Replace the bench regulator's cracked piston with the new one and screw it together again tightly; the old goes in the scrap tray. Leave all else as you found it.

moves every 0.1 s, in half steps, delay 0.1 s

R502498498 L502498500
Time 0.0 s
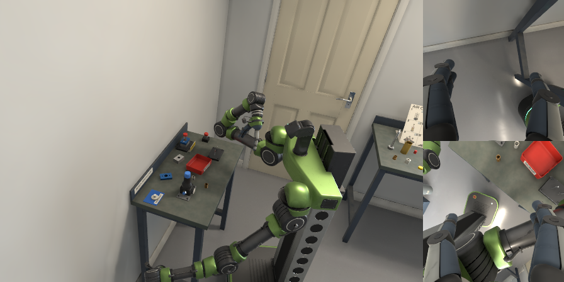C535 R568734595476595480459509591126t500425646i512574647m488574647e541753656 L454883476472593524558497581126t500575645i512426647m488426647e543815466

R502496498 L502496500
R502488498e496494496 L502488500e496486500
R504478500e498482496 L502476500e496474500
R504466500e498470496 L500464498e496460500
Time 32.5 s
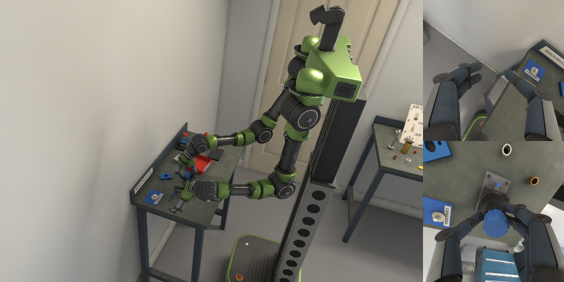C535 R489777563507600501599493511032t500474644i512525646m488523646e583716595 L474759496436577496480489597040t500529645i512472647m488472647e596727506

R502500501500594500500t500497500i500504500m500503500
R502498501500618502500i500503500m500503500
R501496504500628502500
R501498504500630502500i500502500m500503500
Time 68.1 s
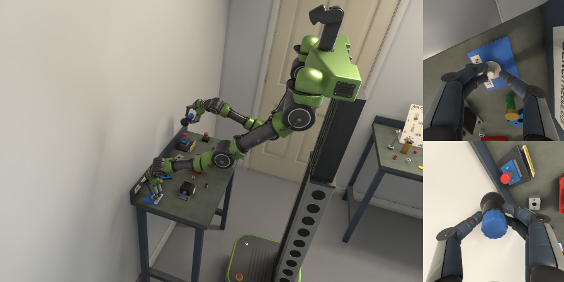C535 R484745663448583520555550433028t500476645i512522645m488520645e604725616 L446798548505600495431507572018t500518645i512483647m488483646e531701520

Rm500476490
hold
L506496499
L506494500
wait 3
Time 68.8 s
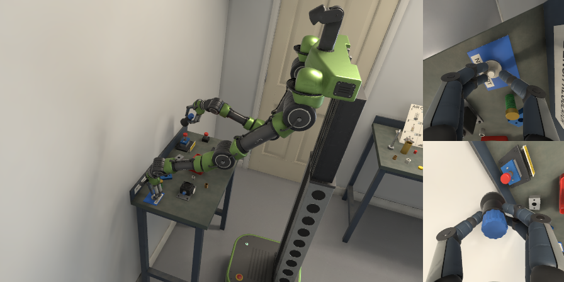C535 R484745663448583520555550433028t500476645i512522645m488520645e604725616 L446798548505600495431507572018t500518645i512483647m488483646e532702520

hold
Lt500496500i500505500m500504500
L503498497
Lt500496500i500505500m500504500
Lt500496500i500505500m500505500
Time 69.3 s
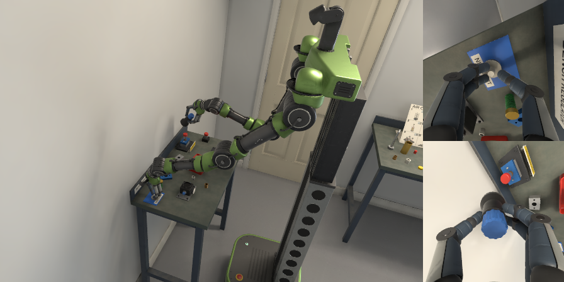C535 R484745663448583520555550433028t500476645i512522645m488520645e604725616 L446798548505600495431507572012t500515645i512486647m488486646e532702520

Lt500496500i500505500
Lt500496500i500505500m500505500
Lt500501500i500505500m500505500
Lt500498499i500502499m500502499
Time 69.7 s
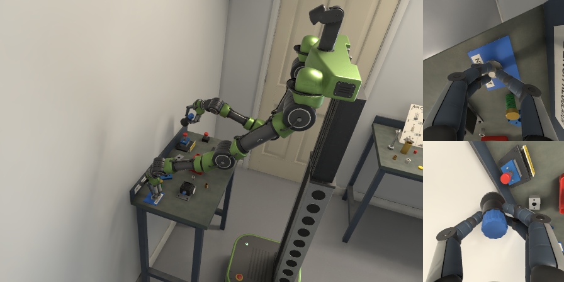C535 R484745663448583520555550433028t500476645i512522645m488520645e604725616 L446798548505600495431507572005t500512646i512490647m488490647e532702520

Lt500494497i500504497m500503498
Lt500490496i500505497m500504497
L502484500
L502464500i500506498m500505498
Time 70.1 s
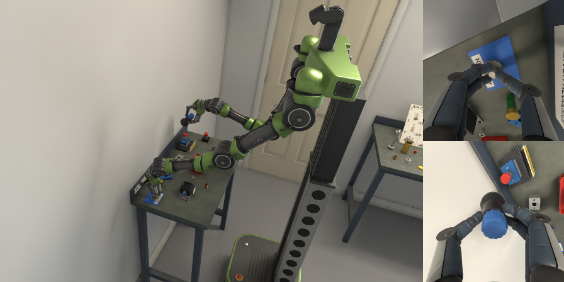C535 R484745663448583520555550433028t500476645i512522645m488520645e604725616 L446798548505600495431507572003t500511645i512491646m488491646e532702520

L506436500500502500500
Rt500532485i500474489 L511410501500504500500i500507497
L524402506500512500500
L547414513500524500500
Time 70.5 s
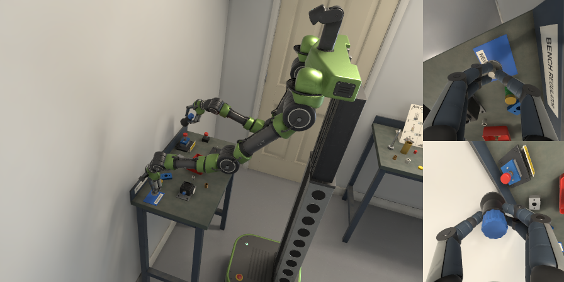C535 R484745663448583520555550433028t500476645i512522645m488520645e604725616 L447787549505600495432507573003t500511644i512491646m488491646e537707519

L567442520500534500500
L577468526500542500500
L579486528500544500500
L579496528500546500500
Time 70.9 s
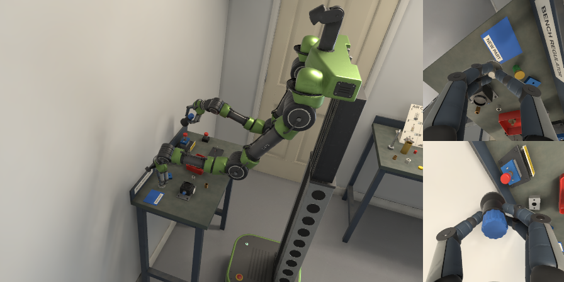C535 R484745663448583520555550433028t500476645i512522645m488521645e604725616 L457777552503600494447506585003t500511644i512491646m488491646e547714517

L579500528500544498500
L579500528500544498500
L579498528500544498500
L579498528500544500500
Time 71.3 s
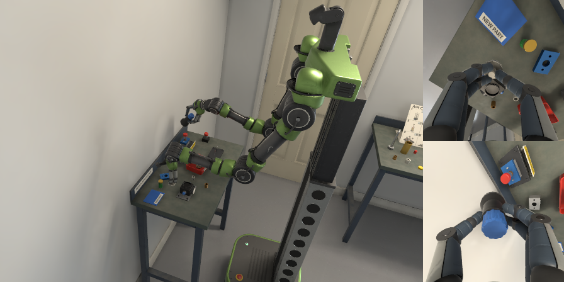C535 R484745663448583520555550433028t500476645i512522645m488521645e604724616 L470777557502600493471507596003t500511644i512491646m488491646e556718517

L579500526500544500500
L579502528500544500500
L570508524500540500500
L556520519500532498500
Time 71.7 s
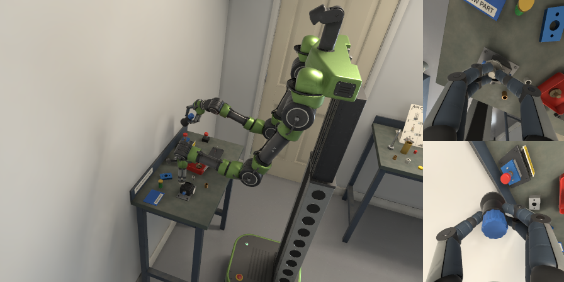C535 R484745663448583520555550433028t500476645i512522645m488521645e604724616 L484777562499600493497507600003t500511644i512491646m488491646e564721516

L538522511501520498500
L520516505
L509506502502504500500
hold
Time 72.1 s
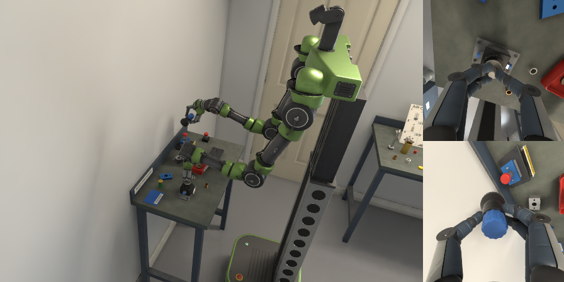C535 R484745663448583520555550433028t500476645i512522645m488521645e604724617 L489781564499600493509507599003t500511644i512491646m488491646e568722516

hold
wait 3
L500500498
hold
hold
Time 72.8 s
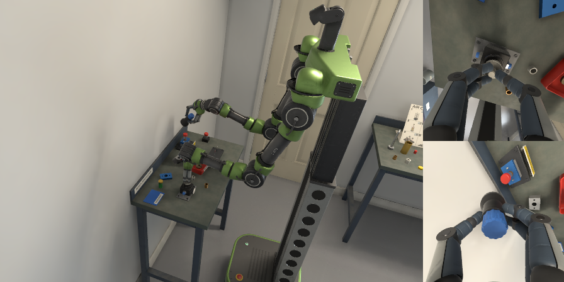C535 R484745663448583520555550433028t500476645i512522645m488521645e604724616 L489781564499600494509507599003t500511644i512491646m488491646e568723516

hold
L502508500498500500500
L502518500
L502526500
L500526500
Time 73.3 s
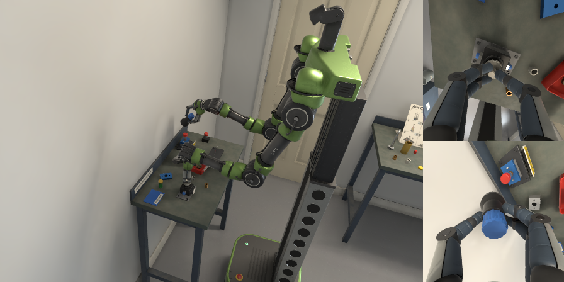C535 R484745663448583520555550433028t500476645i512522645m488521645e604724617 L489782564499600493509507599003t500511644i512491646m488491646e568722516

L500526500502500500500
L502524500504500499500
L503526497510500500500
L503524497512500499500
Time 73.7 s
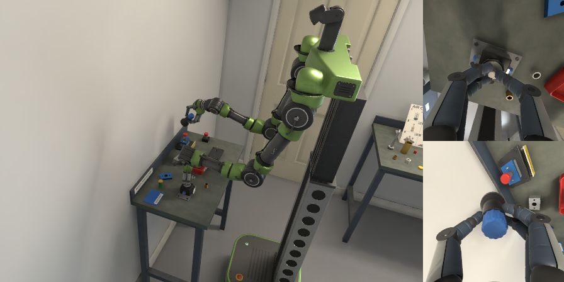C535 R484745663448583520555550433028t500476645i512522645m488521645e604724617 L489786564500600493510507599002t500510644i512491646m488491646e567722516

L503522495510500500500
hold
hold
hold
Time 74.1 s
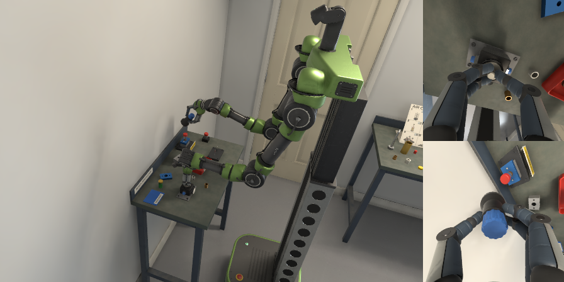C535 R484744663448583520554550433028t500476645i512522645m488521645e604724617 L489787564499600499509501600001t500509643i512492645m488491645e567722515

hold
hold
L503514497t500497499i500503499m500503499
L503508497t500499500i500501500m500501500
Rt500533484i500474490 L503504497t500502500i500498500m500499500
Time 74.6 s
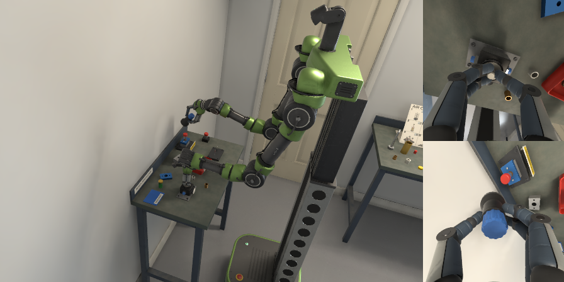C535 R484744663448583520554550433028t500476645i512522645m488521645e604724617 L489787564499600499509501600001t500509643i512492645m488491645e567722515

L503500497t500503500i500497500m500497500
L503498497t500504500i500496500m500496500
L503494497t500509501i500489501m500490501
L503478497t500519501i500479501m500481501
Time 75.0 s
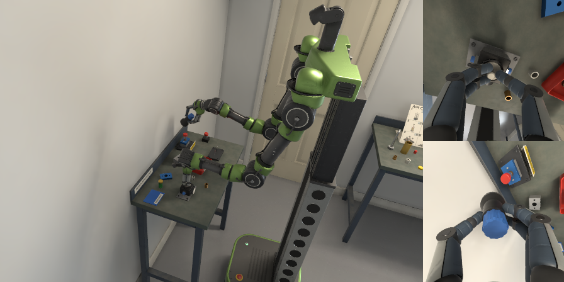C535 R483745663448583520555550433028t500476644i512523646m488521645e604725617 L489787564500600499509501600007t500513643i512489645m488488645e568723515

L502458500501500504500t500519502i500481501
L494444501501500514500t500512501i500489501m500491501
L483442504502500524500t500503501i500497501
L456460507504500532500
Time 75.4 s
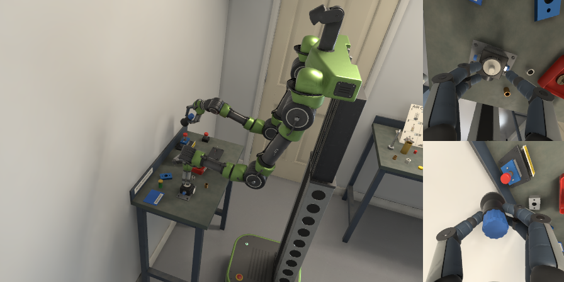C535 R484744663448583520555550433028t500476644i512523646m488521645e604725617 L488780564496600500509501600042t500531645i512471646m488471646e569723515

L431478511503500538500i500501500
L411494514504500540500t500499500
L403500516504500542500
L399502517505500544500
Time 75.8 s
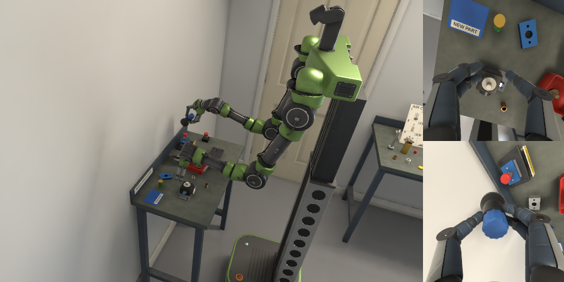C535 R484744663448583520555550433028t500476644i512523646m488521645e604724617 L476777566474597502509501600041t500530646i512472647m488472647e569723515

L403506516505500544500
L413510514504500542500
L426516510504500540500
L451524508502500534500
